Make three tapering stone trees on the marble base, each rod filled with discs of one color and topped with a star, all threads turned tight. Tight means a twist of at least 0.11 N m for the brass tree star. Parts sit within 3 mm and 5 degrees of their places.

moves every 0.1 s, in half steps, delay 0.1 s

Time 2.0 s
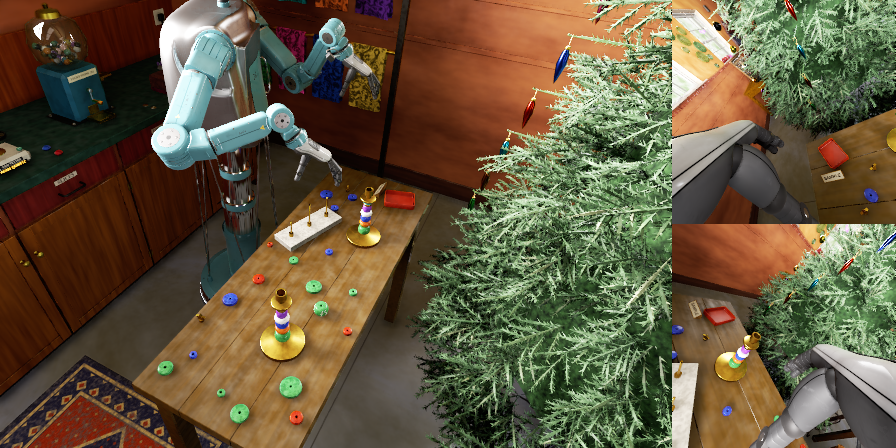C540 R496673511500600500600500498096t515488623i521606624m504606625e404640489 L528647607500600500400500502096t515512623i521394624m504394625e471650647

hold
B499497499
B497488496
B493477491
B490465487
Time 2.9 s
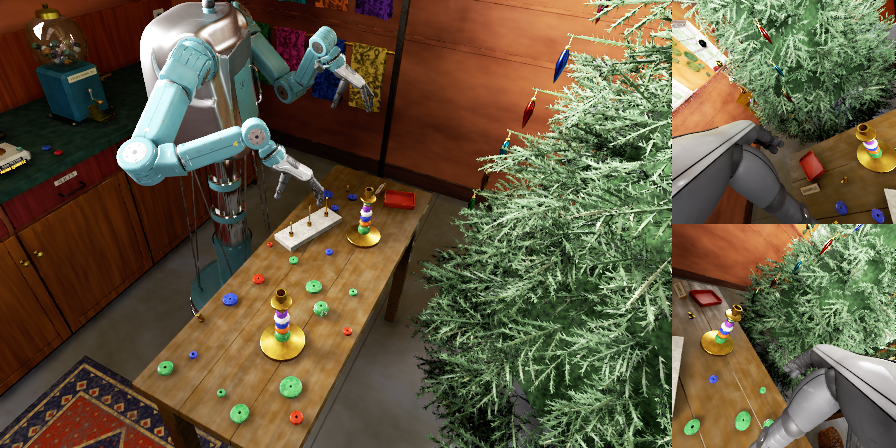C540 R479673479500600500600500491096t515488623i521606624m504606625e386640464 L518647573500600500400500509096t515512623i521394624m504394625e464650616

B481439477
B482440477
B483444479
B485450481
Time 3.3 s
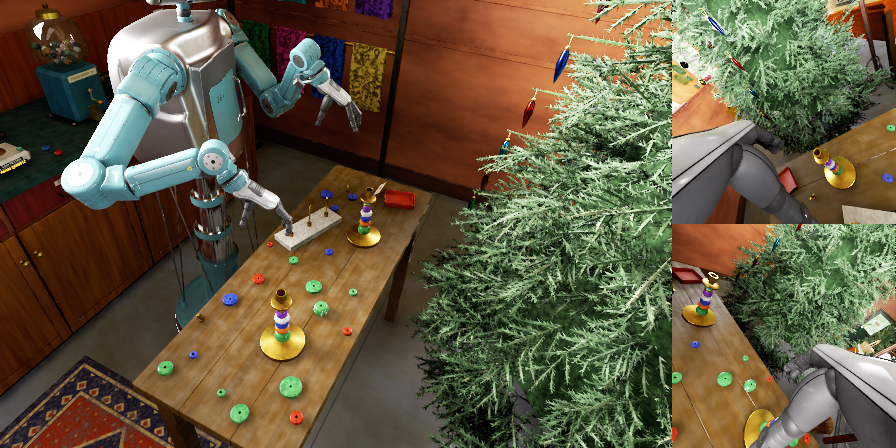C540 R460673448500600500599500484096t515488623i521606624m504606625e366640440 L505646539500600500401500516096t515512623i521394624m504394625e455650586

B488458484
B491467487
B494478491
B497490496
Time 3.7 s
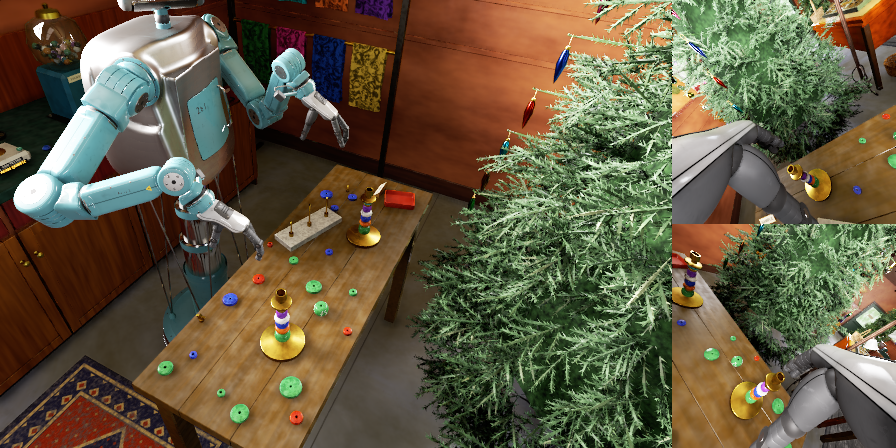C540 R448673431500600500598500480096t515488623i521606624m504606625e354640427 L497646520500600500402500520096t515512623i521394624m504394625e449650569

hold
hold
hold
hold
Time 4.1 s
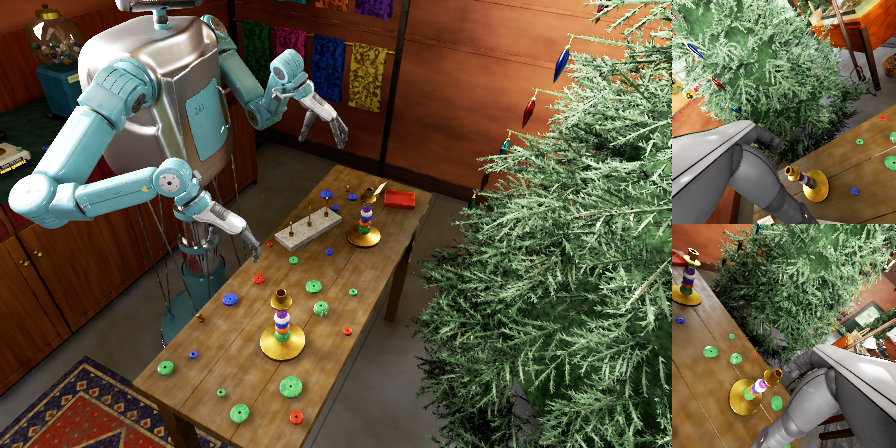C540 R448673431500600500598500480096t515488623i521606624m504606625e354640426 L498647520500600500402500520096t515512623i521394624m504394625e449650569

hold
hold
hold
R507502492 L502506513500502500500
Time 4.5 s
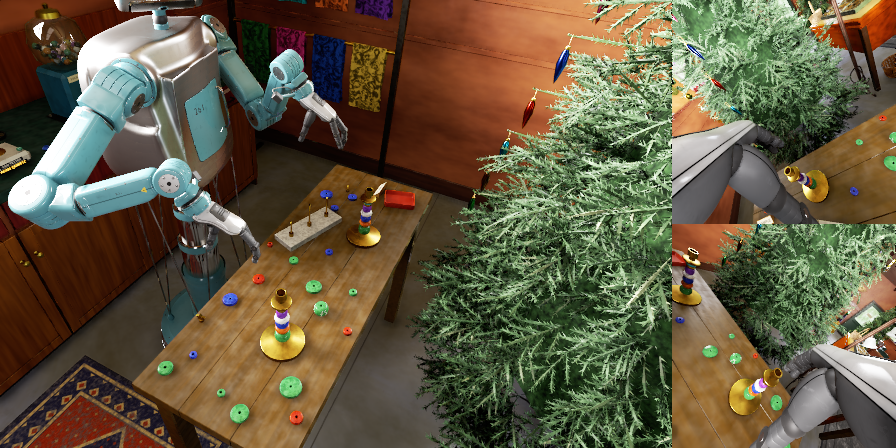C540 R448673431500600500598500480096t515488623i521606624m504606625e354640426 L497647520500600500402500521096t515512623i521394624m504394625e449650569

R512504480500498500500 L502514527500504500500
R526506462500496500500 L505526553500506500500e511530556
R538510448500494500500 L509536578500510500500e524534594
R553514432500492500500 L510548602500512500500e528534634
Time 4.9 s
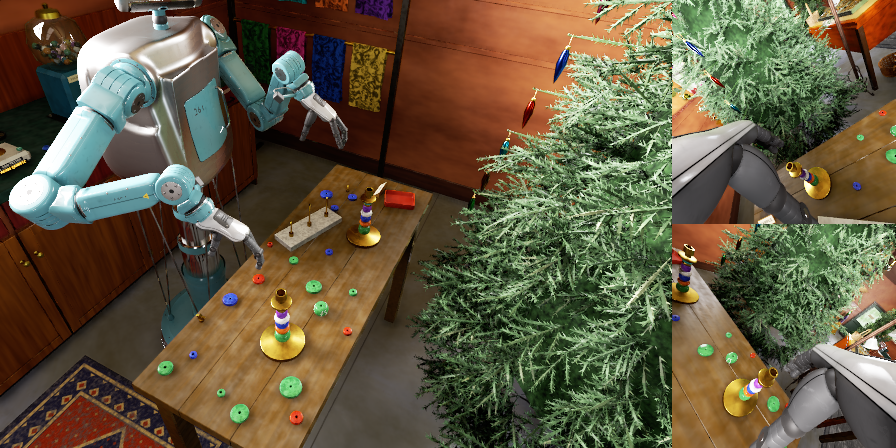C540 R453674423500600500598500482096t515488623i521606624m504606625e358637423 L498651530500600500403500525096t515512623i521394624m504394625e451656580

R563516416500490500500 L512554615500514500500e523526662
R566518407498490499500e570484482 L512556622499516502500e511514678
R566518402498490499500e580512495 L511556624501516503500e486510665
R567518405499490497500 L511558624501516503500e459514641
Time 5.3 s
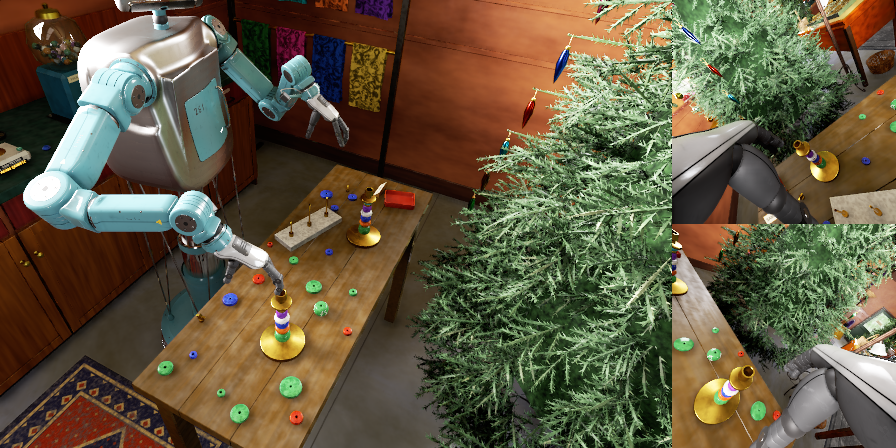C540 R468678402499600500600501490096t515488623i521606624m504606625e372634419 L501665558500600500407500537096t515512623i521394624m504394625e453660615

R566518411499490497500 L511558621500516500500e440514625
R557518425498490499500 L511558621500516500500
R548514440497492501500 L512556619500516500500
R534510460 L511550609500514500500
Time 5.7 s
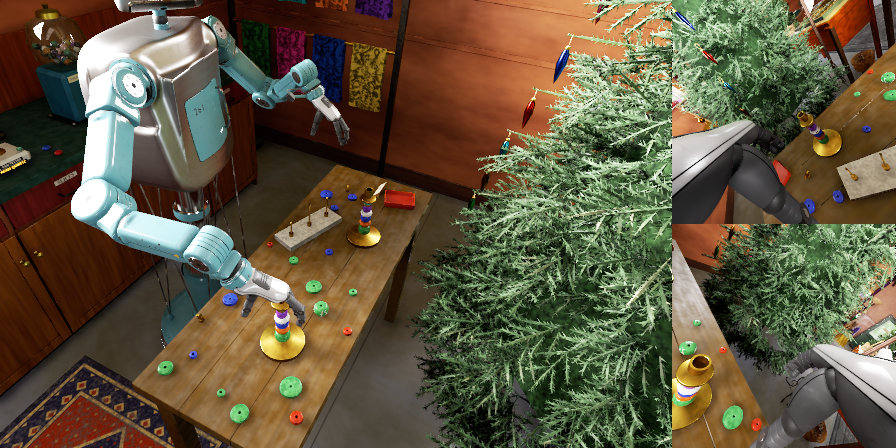C540 R478681388500600500600500496096t515488623i521606624m504606625e393637422 L503675581500600499412500547096t515512623i521394624m504394625e439661640

R522506476500496500500 L509542592502510501500
R512504488 L505530564502506501500
L502520539500504500500
L501510517
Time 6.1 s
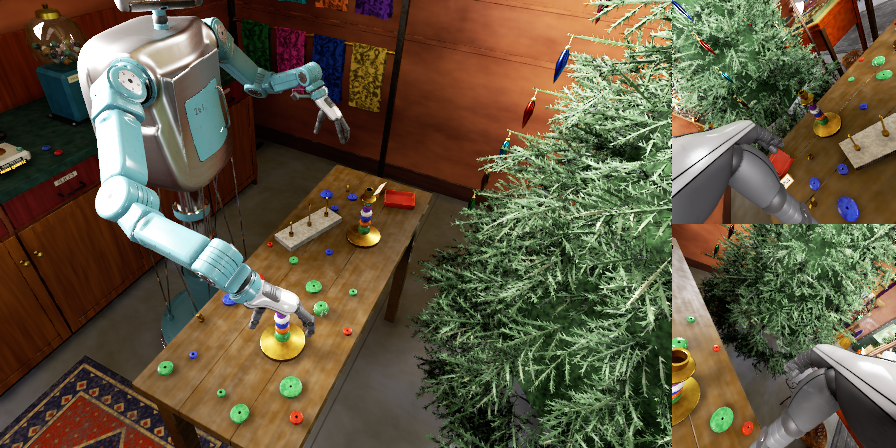C540 R482682385500600500600500498096t515488623i521606624m504606625e400636424 L504682595500600500414500552096t515512623i521394624m504394625e431658651

hold
hold
hold
R500502500 L500502500
R500510500e499514502 L500512500e502506504
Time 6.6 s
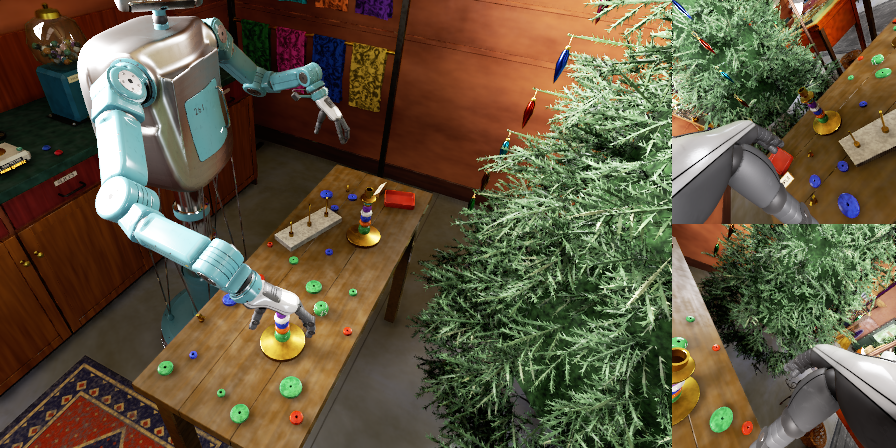C540 R482682385500600500600500498096t515488623i521606624m504606625e400636424 L504683596500600500415500552096t515512623i521394624m504394625e431658652

R499524502e499530502 L500524500e503516507
R499538502e499544502 L500536500e505528508
R501544498e502548501 L500544500e503536507
R501554498e503552502 L500554500e501540505
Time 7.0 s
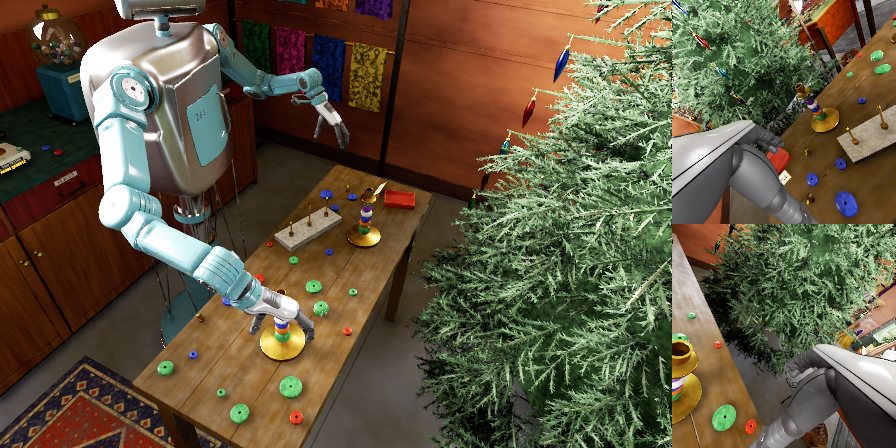C540 R481690385500600500600500498096t515488623i521606624m504606625e400644424 L504690596500600500415500552096t515512623i521394624m504394625e431664653

R500552500e502552501 L500552500e501538505
R502548501e500550500 L500546500e503538507
R502546501e500548500 L500546500e504540505
R500542500e499546497 L500544500e504538505
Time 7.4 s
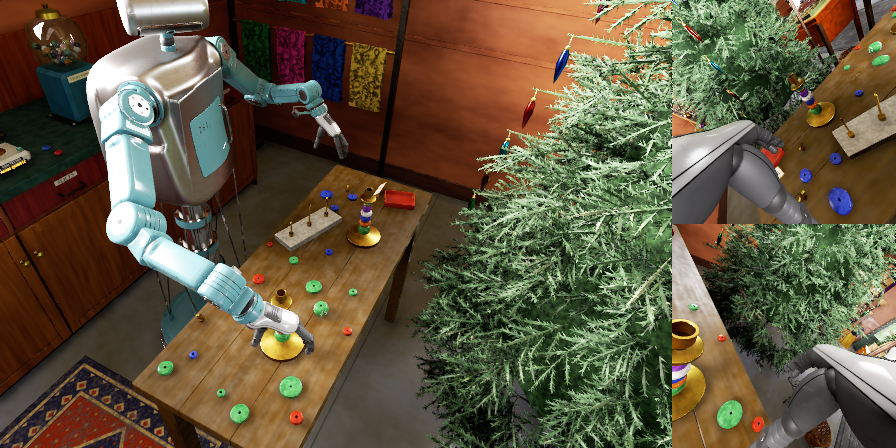C540 R482702385500600500600500498096t515488623i521606624m504606625e400655424 L504702596500600500414500552096t515512623i521394624m504394625e432672654

R500542500e498546499 L500542500e504538505
R500542500e499546497 L500542500e504538505
R500542500e499546497 L500540500e507538504
R498544499e499548497 L500544500e506538506
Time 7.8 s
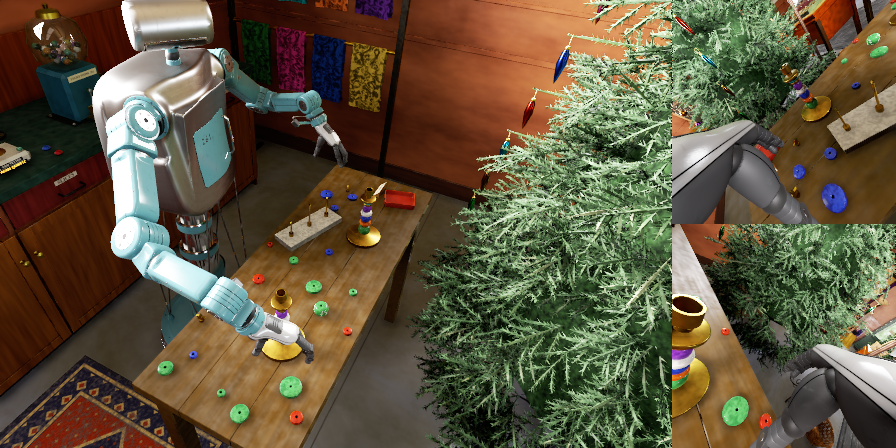C540 R482709385500600500600500498096t515488623i521606624m504606625e400664424 L504709596500600500414500552096t515512623i521394624m504394625e432680656

R500544500e499548497 L500544500e506538506
R500544500e499548497 L500544500e504540505
R500542500e499546497 L500542500e504538505
R500540500499500502500e499546497 L500540500e506536506
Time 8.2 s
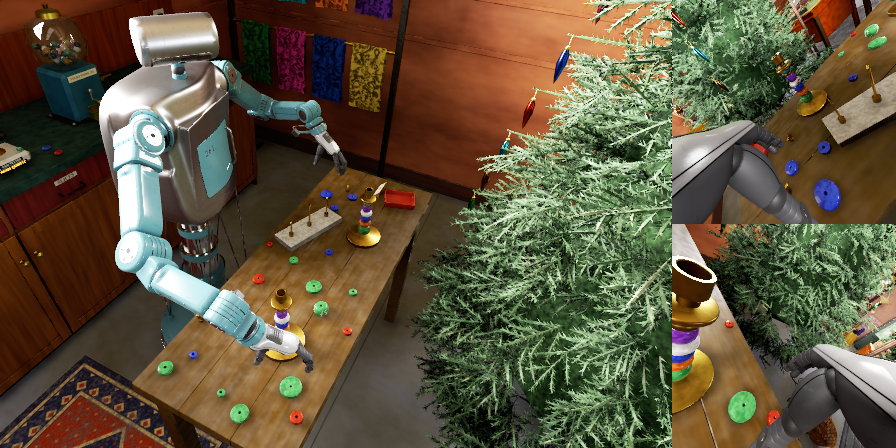C540 R482720385500600500600500498096t515488623i521606624m504606625e399675423 L504720596500600500414500552096t515512623i521394624m504394625e433688657

R500540500e498546496 L500542500e508536507
R500538500e496548495 L500540500e508536507
R500530500e496546495 L500532500e509534508
R500520500e496532495 L500520500e509522508
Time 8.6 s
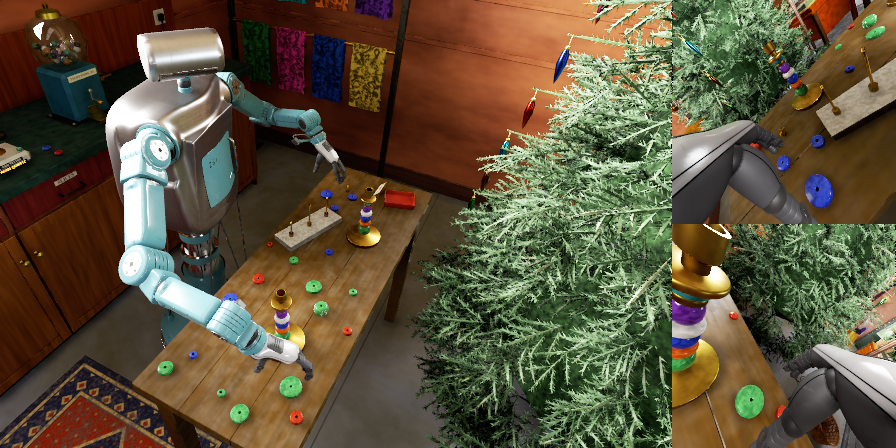C540 R481726385499600500600501498096t515488623i521606624m504606625e399684422 L504727596500600500414500552096t515512623i521394624m504394625e434696659

R500508500501500498500e497516498 Le506506506
L499500502
hold
hold
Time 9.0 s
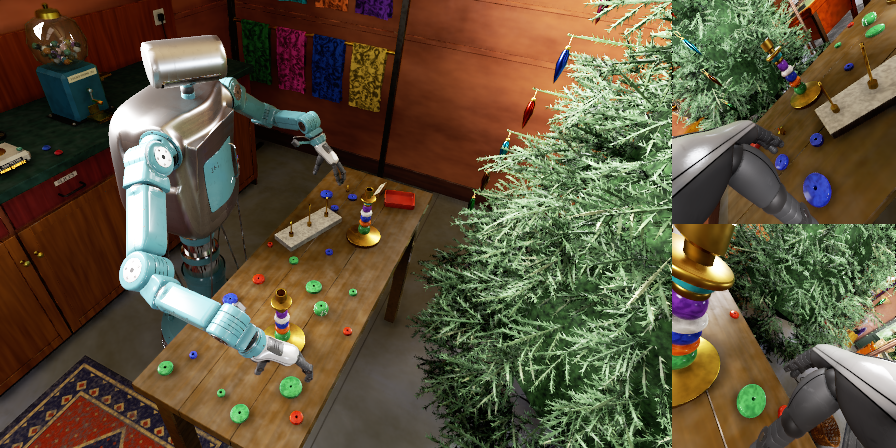C540 R481727385500600500600500498096t515488623i521606624m504606625e398686422 L504727596500600500415500552096t515512623i521394624m504394625e435697660

hold
hold
Re492488493
Re486474484
Re485468482
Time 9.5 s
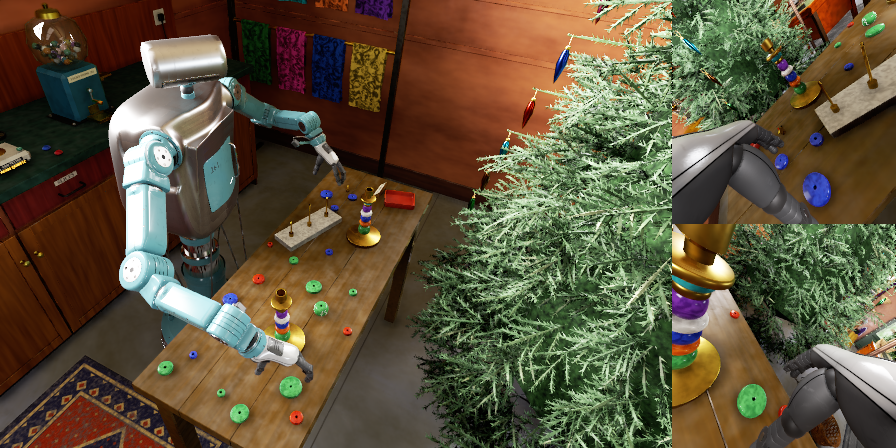C540 R482727385500600500600500498096t515488623i521606624m504606625e397684420 L504728596500600500414500552096t515512623i521394624m504394625e435697660

Re487468483
Re489466484
Re490466485
hold
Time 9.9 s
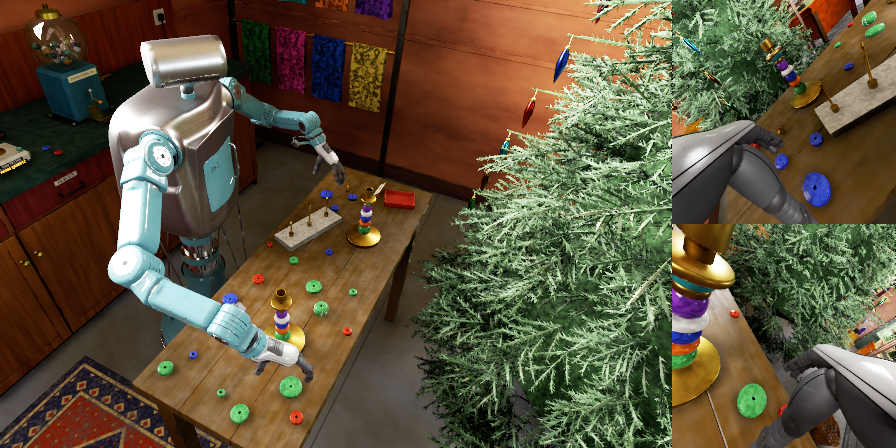C540 R482727385500600500600500498096t515488623i521606624m504606625e395677417 L504728596500600500414500552096t515512623i521394624m504394625e435697660

Re496486495
R500500500
hold
hold
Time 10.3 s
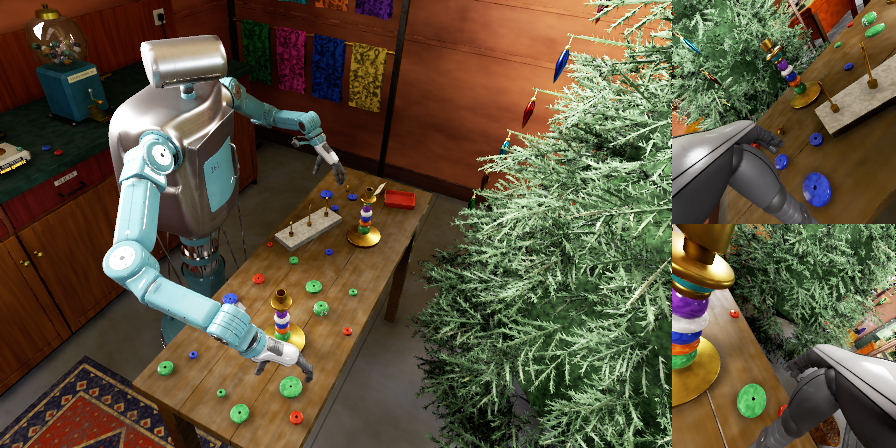C540 R481727385500600500600500497096t515488623i521606624m504606625e394675416 L504728596500600500414500552096t515512623i521394624m504394625e435697660

hold
E507499
E529497
E561493
E589490
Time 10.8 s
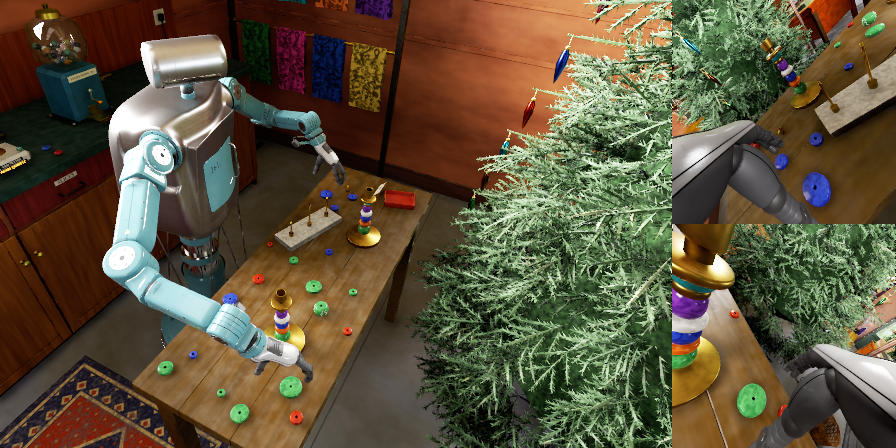C540 R481727385500600500600500498096t515488623i521606624m504606625e394675416 L504728596500600500414500552096t515512623i521394624m504394625e435697660

E602488
E595489
E569492
hold
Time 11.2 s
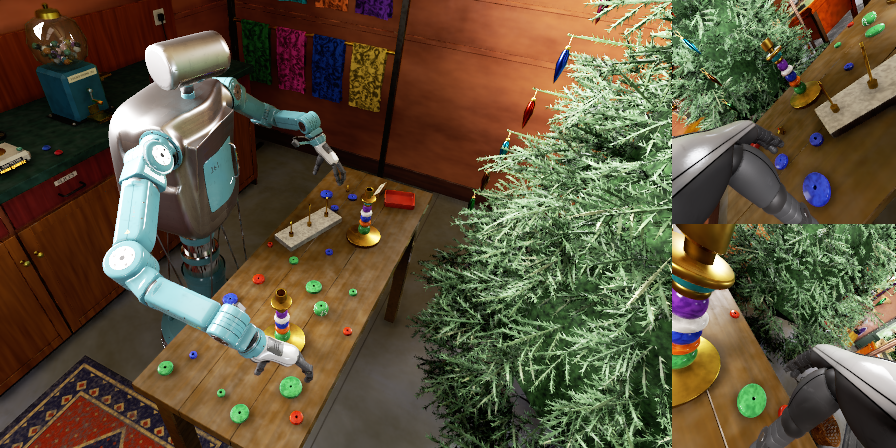C540 R481727385500600500600500498096t515488623i521606624m504606625e394675416 L504728596500600500414500552096t515512623i521394624m504394625e435697660

hold
hold
hold
hold
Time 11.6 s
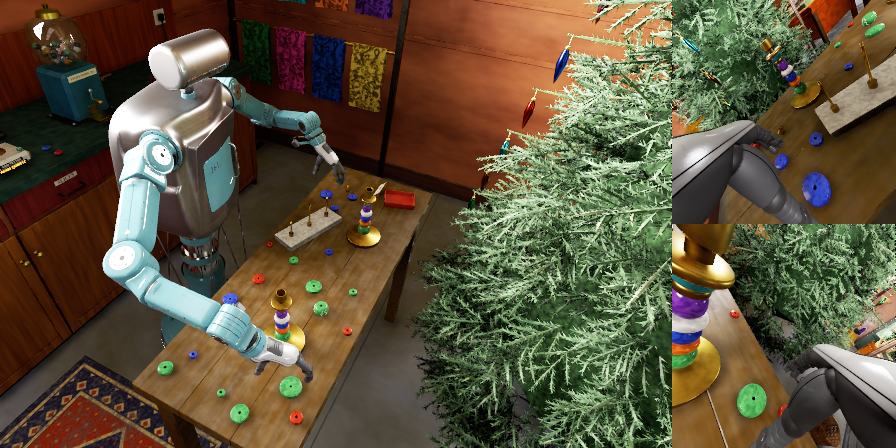C540 R481727385500600500600500498096t515488623i521606624m504606625e394675416 L504728596500600500414500552096t515512623i521394624m504394625e435697660

hold
hold
hold
Li501500500
Li502500500m501500500
Lm502500500
Li502500500
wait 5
Ri501500500
Ri502500500m501500500
Rm502500500
Ri502500500m502500500
hold
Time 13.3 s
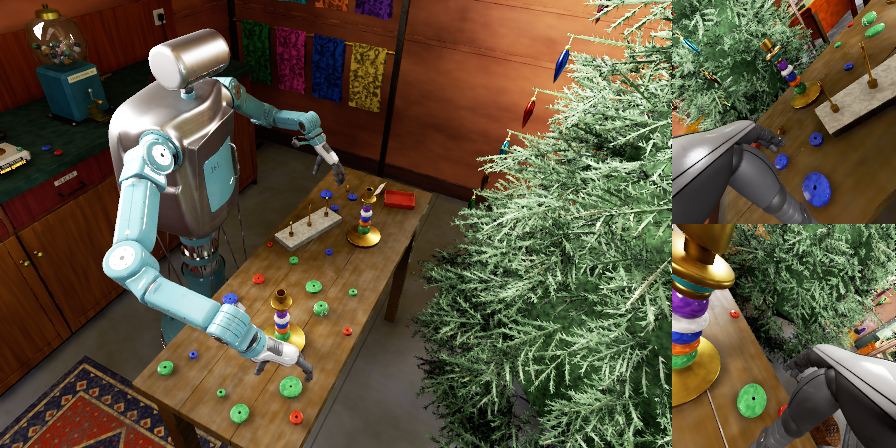C540 R481727385500600500600500498096t515488623i524605624m506606625e394675416 L504728596500600500414500552096t515512623i524395624m506394625e435697660

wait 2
R500502500i500498501 L500502500i500502501
R505510502t500505501i500492501m500494500 L500510500t500495501i500509501m500506500
R513520505t500511501i500493501m500488500 L499522498t500489501i500514501m500512500
R522538509498500501500t500508501i500495500 L501538497500502500500t500488501i500512500m500512500
R526550512t500506500i500496500m500495500 L501550497t500494500i500503499m500505500
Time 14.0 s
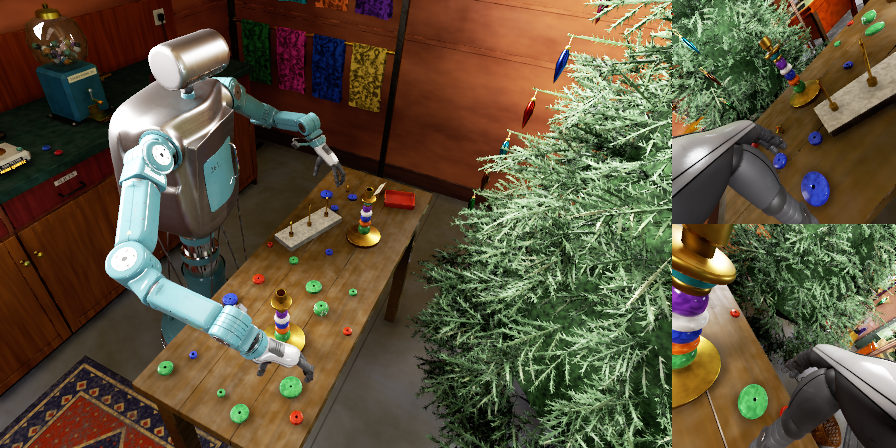C540 R483730385500600500600500498088t515495624i524598626m506598625e397677418 L504731596500600500415500552085t515505624i524406626m506402625e434698659

R519544506t500502500i500499500 L500542500t500495500i500501500m500505500
R508528503t500507501i500497500m500498500 L499528498i500502500m500502500
R500514500t500501500i500501500m500499500 L500514500t500493501i500505501m500504500
R500508500t500505500i500498500m500498500 L500506500t500499500i500501500m501500500
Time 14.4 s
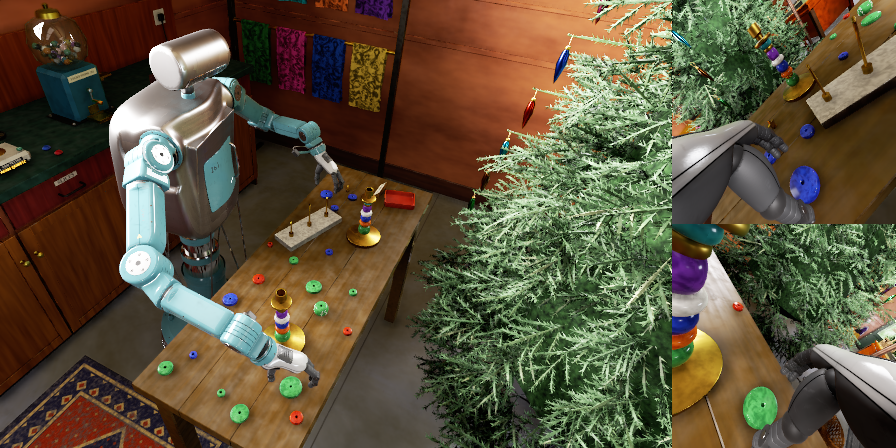C540 R486738387500600500600500498079t515501625i524595626m506595625e401681420 L504739595500600500415500553074t515498624i524410625m506408625e432700658

R500504500t500498500 Li500499500m500501500
R500502500t500498500 Lm500501500
L500500500m500501500
hold
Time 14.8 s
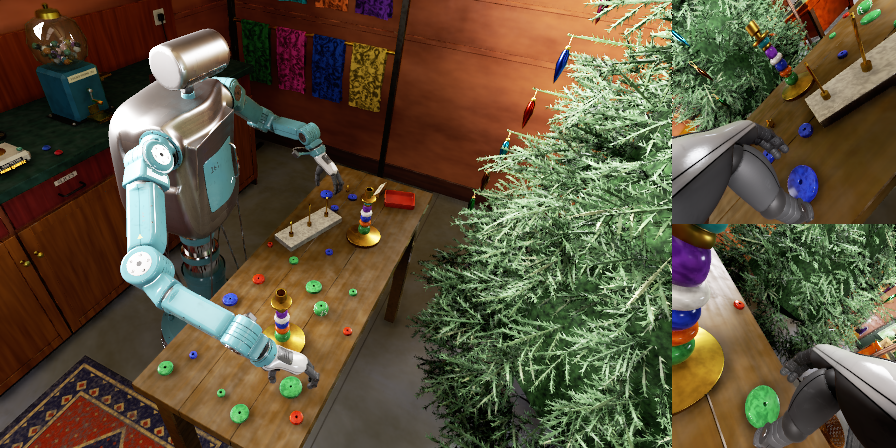C540 R486739387500600499600500497079t515500625i524594626m506593625e401681420 L504739596500600500415500553073t515498624i524410626m506409625e432700658

hold
R500508500t500504500i500496500m500495500 L500508500t500495500i500504500m500505500
R501516502t500509500 L499516503
R501528502t500505500i500496500m500495500 L499528503t500495500i500504500m500505500
R498534501t500503500i500496500m500495500 L499534503t500495500i500504500m500505500
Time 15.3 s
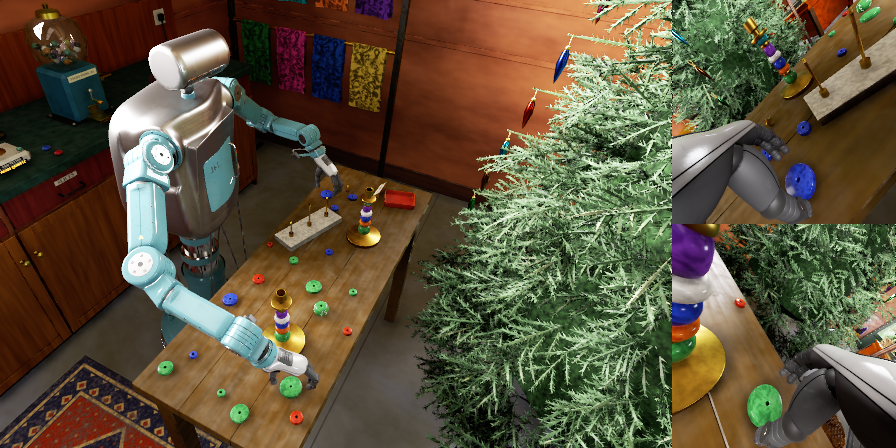C540 R486743387500600500600500498068t515506625i524590626m506588625e402682421 L504743596500600500415500553064t516493624i524414626m506414625e431701658

R498532501t500503500i500496500 L500532500t500495500i500504500m500505500
R500524500i500496500 L500524500t500499500i500501500m500501500
Ri500499500 L500512500t500495500i500503500m500503500
Rt500506500i500498500m500497500 Lt500499500i500501500m500501500
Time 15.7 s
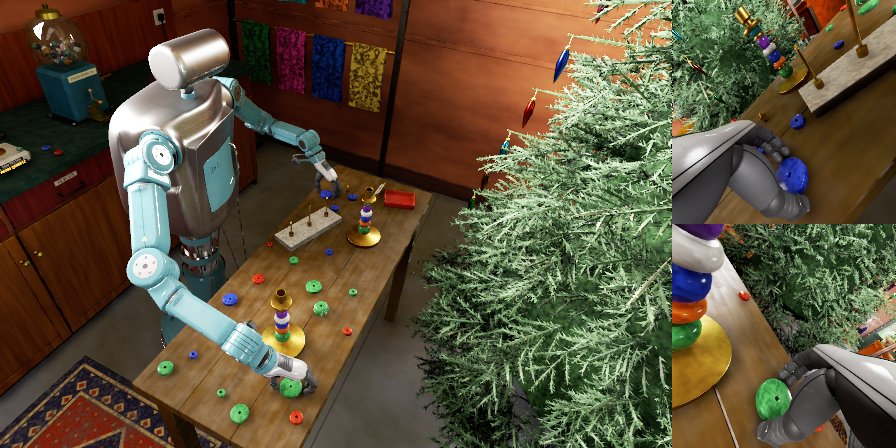C540 R486747387500600499600500497063t515508625i524586626m506585625e403684422 L504747596500600499415501553057t516489624i524417626m506418625e430702657

Ri500498500 Lt500495500i500503500m500503500
Ri500497500 Lt500493500i500503500m500504500
Rt500506500i500497500m500497500
Rt500506500i500497500m500497500 Lt500493500i500503500m500504500
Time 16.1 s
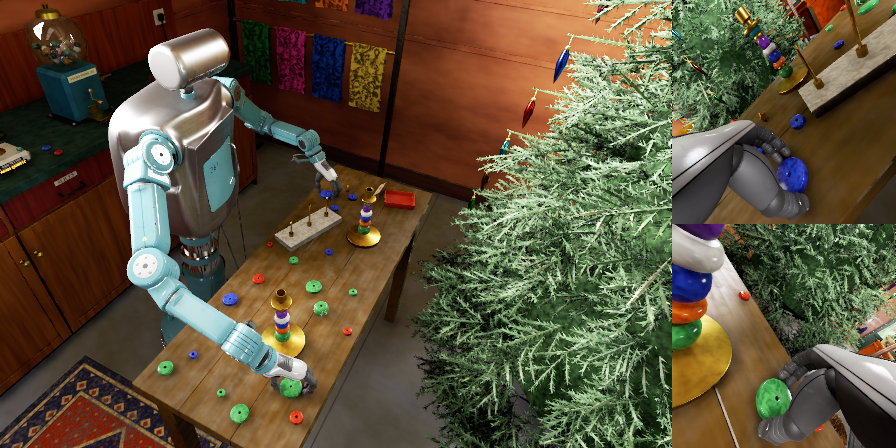C540 R486747387500600499600500497057t515511625i524584625m506582625e403684422 L504747596500600500415500553052t515487624i524419626m506421625e430702657

Ri500497500m500497500 Lt500493500i500503500
Rt500506500i500496500m500497500 Lt500493499i500504499m500503499
Rm500497500 Lt500493499m500503499
Rt500506500i500496500 Li500503500m500503500
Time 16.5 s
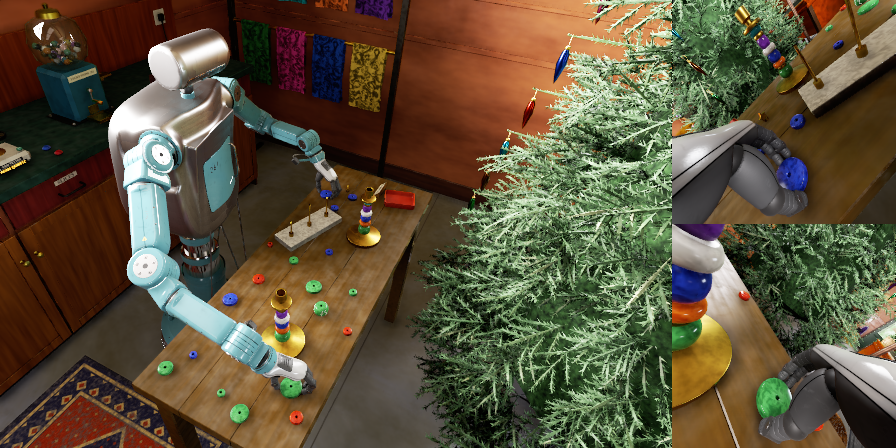C540 R486747387500600500600500497053t515512625i524582625m506579625e403684422 L504747596500600500415500553046t515484624i524423625m506423625e430702657

Rt500507499m500497500 Lt500494499i500502500m500503500
Ri500497500 Lt500494500
Rt500507499i500497500m500496499 Lt500493500i500502500m500503500
R500504500 L503504501
L503502501m500504499
L501492502
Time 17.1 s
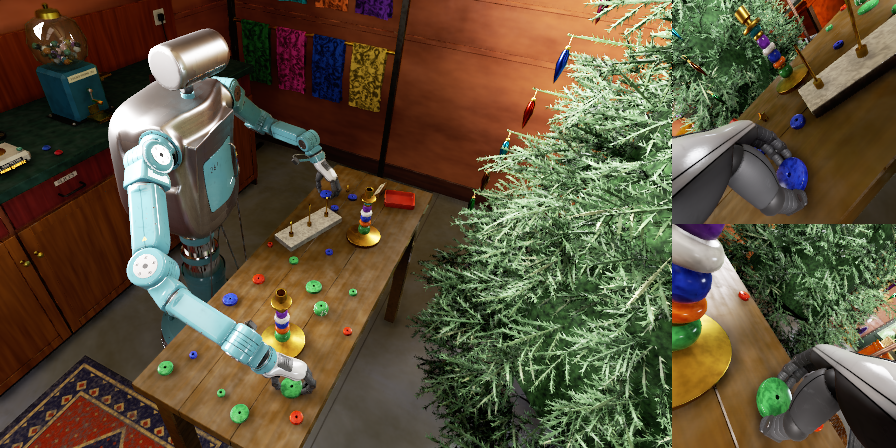C540 R486747387500600500600500497050t515514624i524580626m506578625e403684422 L504747596500600500415500553044t516484625i524424625m506424625e430702657

L500478500
L502454490
L502434477
L502424450
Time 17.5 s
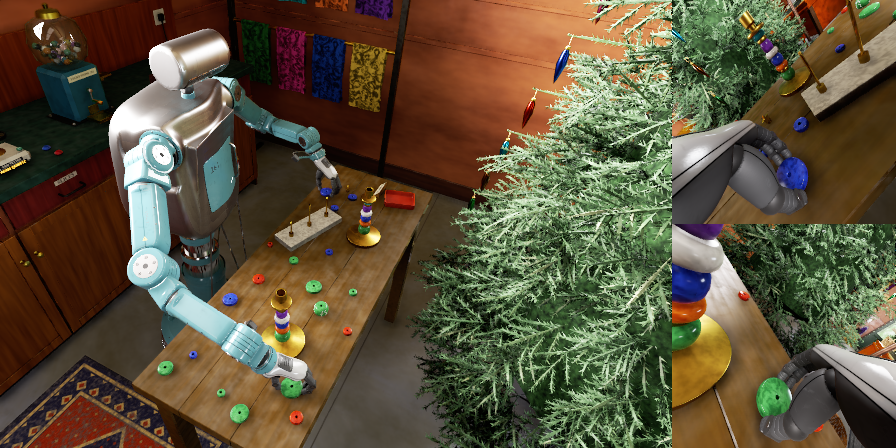C540 R486747387500600500600500497050t515514624i524580626m506578625e403684422 L504740595500600500415500553044t516483625i524424625m506424625e433701657

L500422424
L502420410
L502422405
L502422405
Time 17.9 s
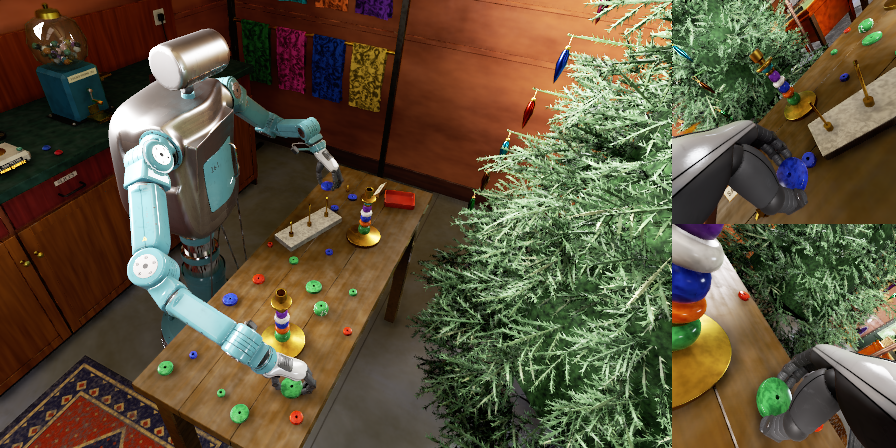C540 R486747387500600499600500497050t515514624i524580626m506578625e403684422 L505724579500600500415500552044t516483625i524424625m506424625e447704644

L501424408
L500434420
L501448435
L502472459
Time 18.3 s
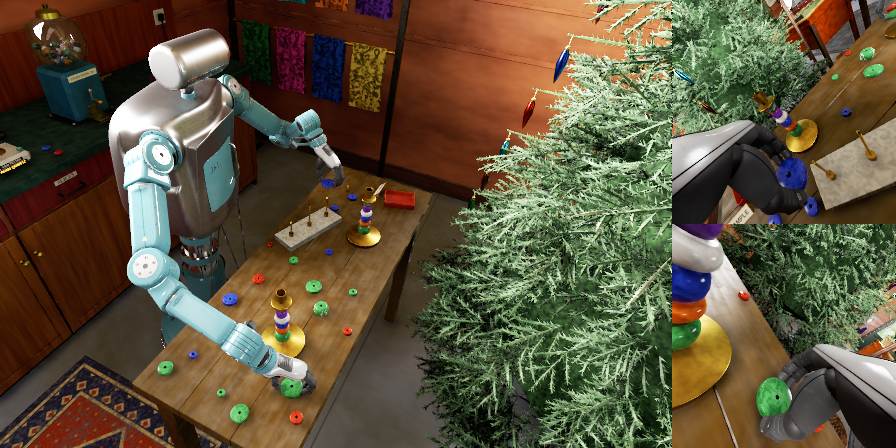C540 R486747387500600500600500497050t515514624i524580626m506578625e403684422 L505708560500600500415500552044t516483625i524424625m506424625e461702627

L501494479
L500504491
L500504496500500500500
hold
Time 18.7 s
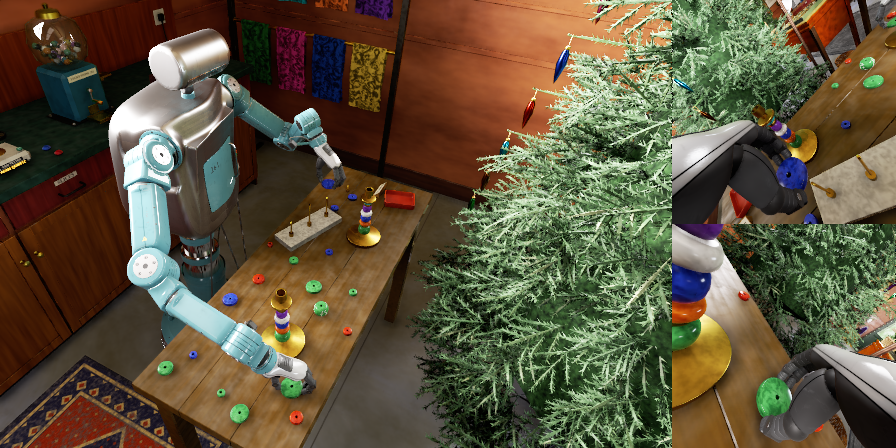C540 R486747387500600499600500497050t515514624i524580626m506578625e403684422 L505707557500600500415500553044t516483625i524424625m506424625e463701624

L502500499
hold
hold
hold
R500490500 L499510498
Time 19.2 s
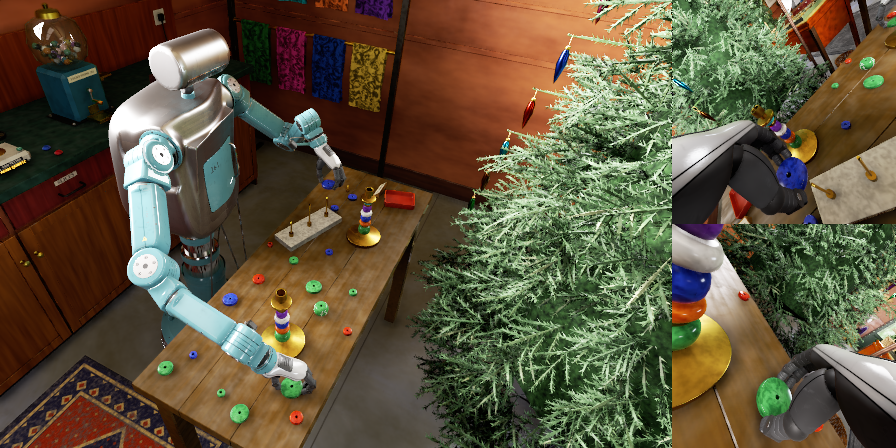C540 R486747387500600500600500497050t515514624i524580626m506578625e403684422 L505707557500600500415500553044t516483625i524424625m506424625e463701624

R501472502 L499522498
R501440502 L498536496
R501414502 L498546496
R504404504 L499542498
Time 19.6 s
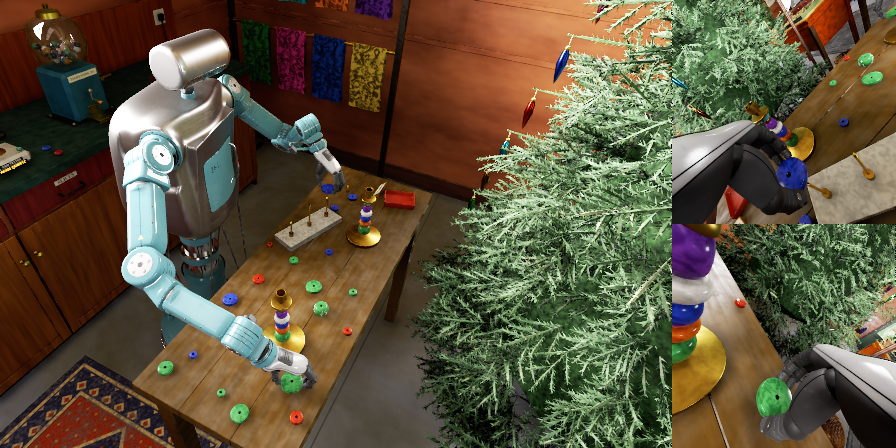C540 R486736387500600499600500497050t515514624i524580626m506578625e400680419 L505714556500600500415500553044t516483625i524424625m506424625e460704625

R505408506 L499530498
R504430504 L500518500
R501456502 L500512500
R501480502 L500512500
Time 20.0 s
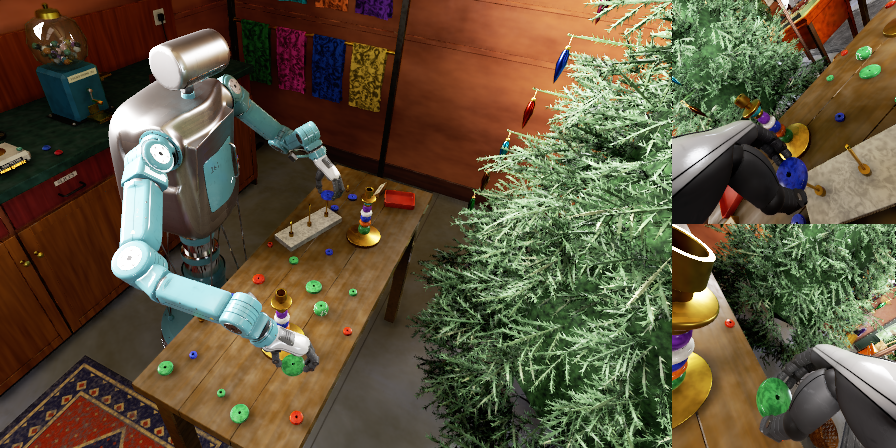C540 R487720388500600499600500497050t515514624i524580626m506578625e399675417 L505719556500600500415500553044t516483625i524424625m506424625e457706626

L500514500
L500518500
L500526500
L500538500
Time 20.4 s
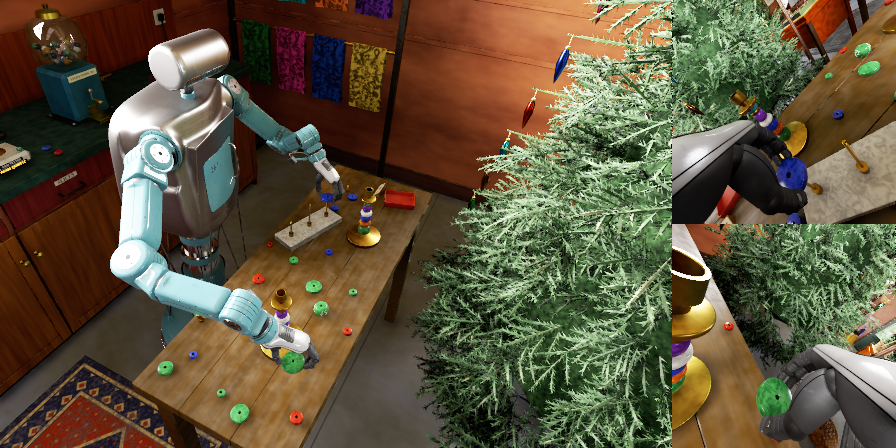C540 R487720388500600499600500497050t515514624i524580626m506578625e399674417 L505723556500600500415500553043t516484625i524425625m506426624e456707627

L500552500
L502560499t500492499i500502500m500502500
L502558499t500501500i500500501m500498501
L500544500
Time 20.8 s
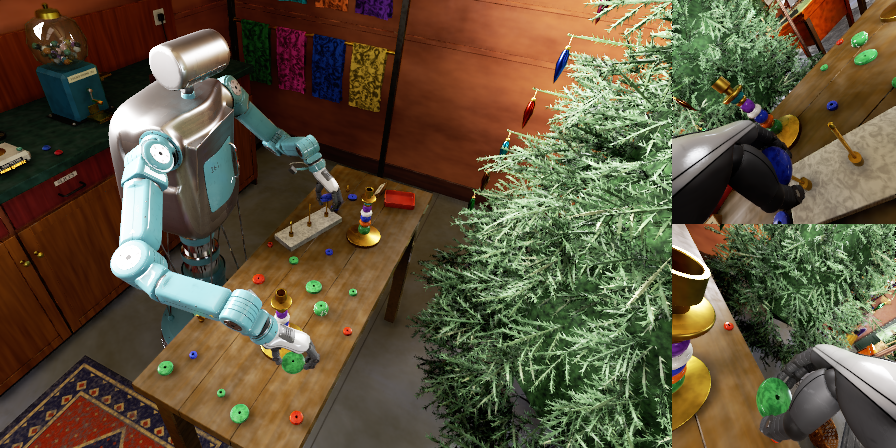C540 R487720388500600499600500497050t515514624i524580626m506578625e399674417 L505735556500600500415500553036t516478624i524426626m506427625e451710628

L498524501i500499500
L501510502
hold
L500500500
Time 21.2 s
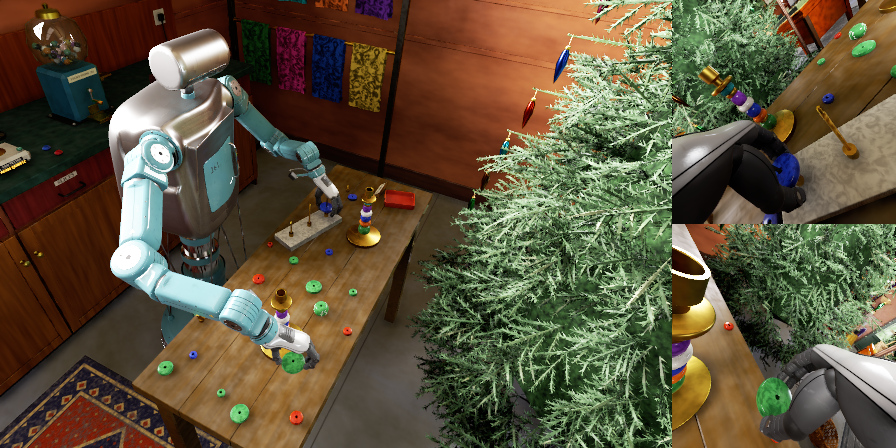C540 R487720388500600499600500498050t515514624i524580626m506578625e399674417 L505737556500600500415500553040t515481624i524425625m506426625e449711629

L500500500t500502500i500498500m500498500
Rt501507499i499497499m500496499 L500504500t500508500i500493500m500493500
L500510500t500511500i500490500m500489500
L500514500
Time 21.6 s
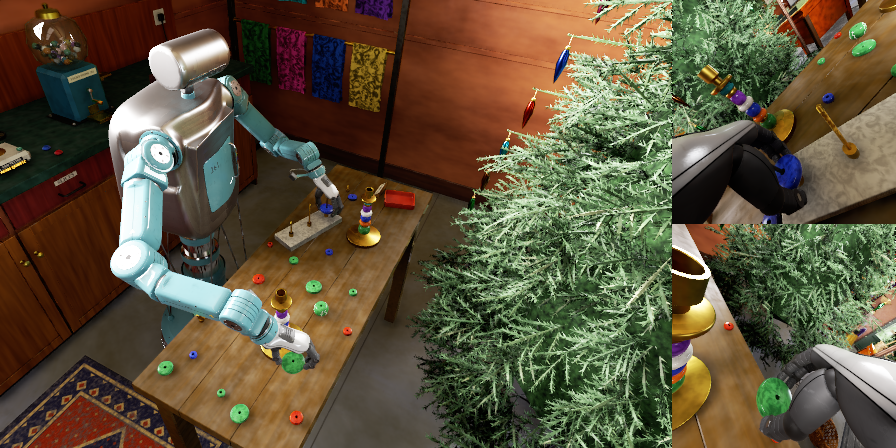C540 R487720388500600499600500498050t516514624i523580625m506578625e399674417 L505739556500600500415500553056t515489624i524418625m506418625e449711629

L500514500i500495500m500495500
L500510500
hold
L500502500
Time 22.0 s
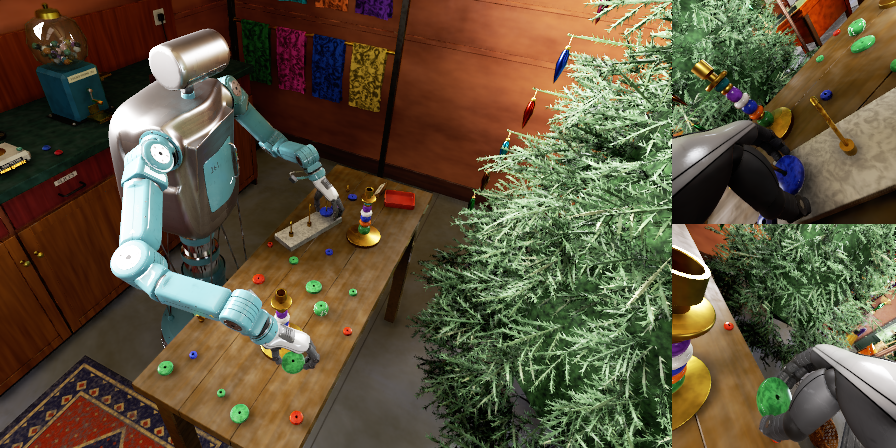C540 R487720388500600499600500498050t516514624i523580625m506578625e399674417 L505740556500600500415500553062t515492624i524415625m506415625e448711629

hold
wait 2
R501486502 L500488500
R505474506 L500474500
R521466530t499507500i500497500 L500450500
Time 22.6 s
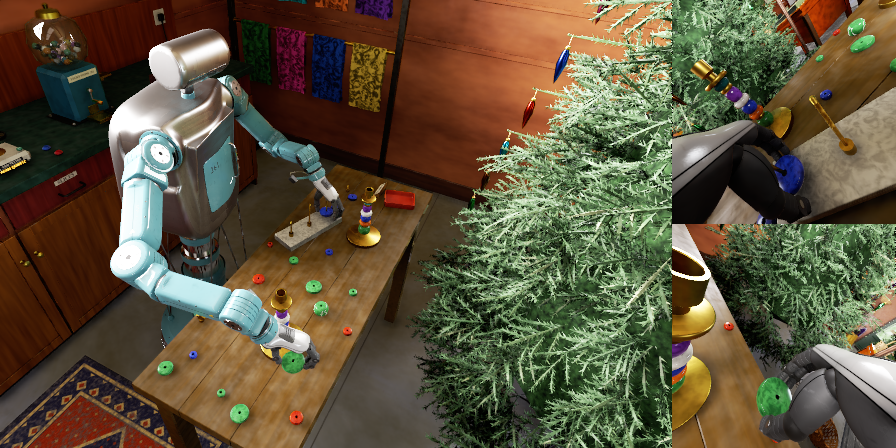C540 R488717389500600499600500498050t516514624i523580625m506578625e399674416 L505738556500600500415500553062t515492624i524415625m506415625e449711629

R542466557 L501428502
R561474583 L505406506500498500500
R574484600 L512402516500496500500
R576492609 L532450547500490500500
